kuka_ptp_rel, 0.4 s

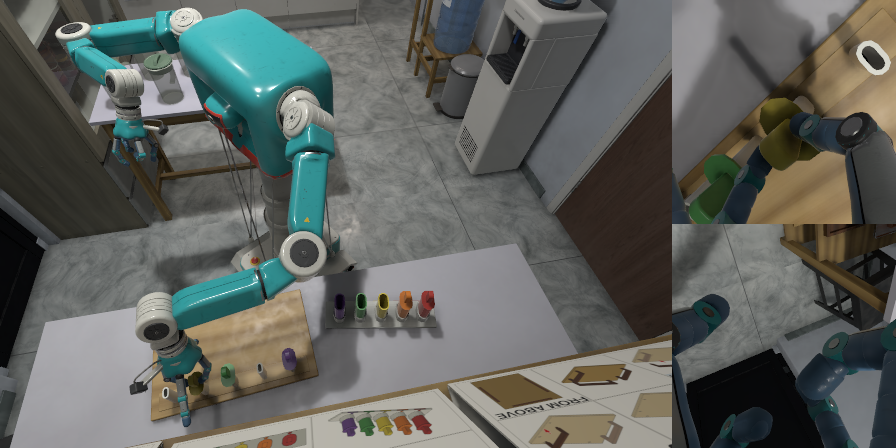R joints 77 51 -67 135 66 -85 97, 382 -109 993, 38 18 -90, 92 1 39, 57, tips 0 -50 123, 19 0 91, 0 20 123, -19 0 91. L joints 49 57 -37 75 -129 92 -9, 557 493 895, 15 29 -95, 89 -46 0, 16, tips 0 14 123, 96 0 108, 0 -15 123, -94 0 111. Torso joints 452. Base. Camera 434 824 1732, -38 -43 -82, -75 66 0

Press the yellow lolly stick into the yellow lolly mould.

L: GRIP(0.0)
L: SET_thumb({thumb_x 0.0, thumb_y -4.7, thumb_z 0.1})
L: SET_middle({middle_x 0.0, middle_y 5.0, middle_z 0.2})
